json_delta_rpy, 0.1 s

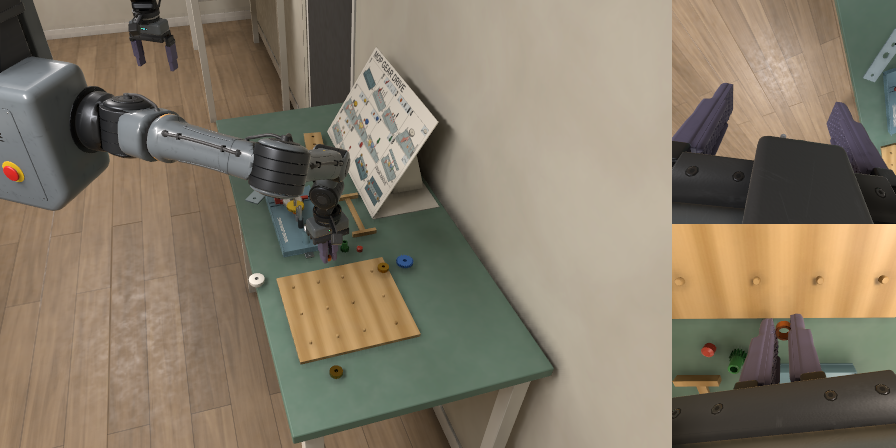R 236 -587 66, 0 -1 -100, -69 72 -1, 15. L 529 19 372, 0 0 -100, 0 -100 0, 94. Base. Camera -751 -927 1067, 72 23 -65, 31 -95 0

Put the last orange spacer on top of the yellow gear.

{"right": {"position": {"x": 14.2, "y": 12.4, "z": 9.9}, "rotation": {"roll": 0.0, "pitch": -0.1, "yaw": -0.7}, "grip": 0.01}}
